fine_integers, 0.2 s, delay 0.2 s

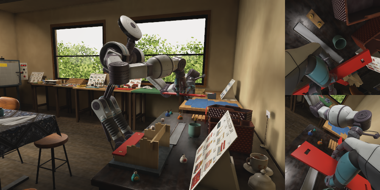R 591 -136 301, 3 0 -100, 16 99 1, 62, tips 22 17 153, 30 99 155, 5 100 154. L 648 -115 293, -17 -98 -11, -2 -11 99, 10, tips 21 -41 152, 30 -71 154, 5 -72 154. Base. Camera 802 -1536 496, -34 93 -15, 94 34 1
59132,-13592,30077,2445,31032,103,6177,2188,1731,15317,2973,9924,15477,541,9971,15415,64753,-11462,29265,16746,-1453,-1338,982,2107,-4134,15242,2985,-7113,15421,535,-7200,15408,0,0,0

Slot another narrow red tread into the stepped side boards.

59127,-13594,30100,2444,31030,96,4709,2253,3355,15107,2961,8766,15377,551,9353,15302,64791,-11145,29272,16750,-1447,-1343,2229,2100,-3617,15353,2986,-8000,15501,534,-7965,15487,-2,1,0
